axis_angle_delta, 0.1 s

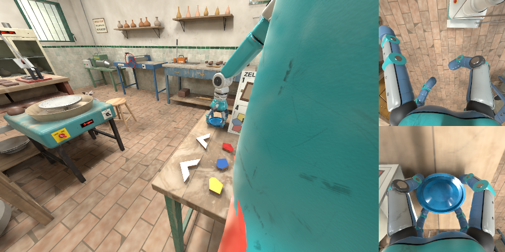R 287 -663 840, 0 1 -100, 76 -64 -1, 82, tips 0 -50 123, 48 0 123, 0 45 123, -47 0 123. L 327 257 1141, 0 1 -100, -70 -71 -1, 36, tips 0 25 111, 95 0 110, 0 -25 111, -96 0 108. Base. Head -60 33. Camera 121 -77 1191, 42 -73 -55, -87 -50 0

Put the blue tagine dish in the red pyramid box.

right position: 0.1 0.0 0.9; gripper: 6.7; thumb: 0.0 0.9 0.0; index: -1.6 0.0 -0.1; middle: 0.0 -1.4 -0.2; ring: 1.5 0.0 -0.1
left gripper: 3.6; thumb: 0.0 -0.1 0.1; index: 0.2 0.0 -0.2; middle: 0.0 0.0 0.0; ring: 0.1 0.0 0.1
